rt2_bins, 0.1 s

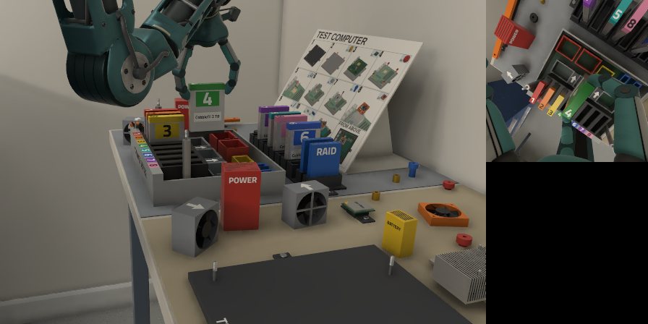R 299 351 171, 7 28 -96, 15 -95 -27, 123, tips 0 -116 131, 41 24 154, -40 23 154. Base. Camera 161 -608 331, 22 92 -32, 98 -22 3

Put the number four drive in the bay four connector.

0 112 126 128 128 128 128 68 128 128 128 128 128 128 128 128 128 128 128 128
